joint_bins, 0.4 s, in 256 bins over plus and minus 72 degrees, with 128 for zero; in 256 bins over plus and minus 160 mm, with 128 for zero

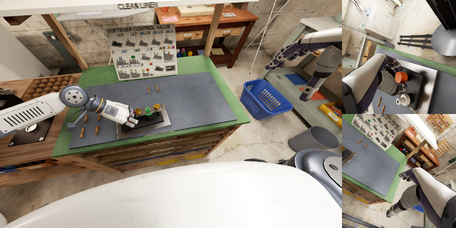R joints 73 110 -23 139 -68 87 -141, 289 -346 1195, 0 0 -100, 100 0 0, 96, tips 15 -12 123, 21 106 124, 4 106 125, -13 107 122, -28 104 102. L joints 75 60 -87 119 108 -55 -79, 416 134 919, 28 -16 -95, 52 85 1, 37, tips 16 -20 124, 24 -73 125, 6 -73 125, -10 -40 65, -22 -39 59. Torso joints 691. Base. Head -11 57. Camera 118 -13 1389, 54 -10 -84, -19 -98 0

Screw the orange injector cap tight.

128 128 128 128 128 128 128 255 128 128 128 128 128 128 128 128 128 128 128 128 128 128 128 128 130 126 131 123 133 137 99 128 128 128 128 128 128 128 128 128 128 128 128 128 128 128 128 128 128 128 128 128
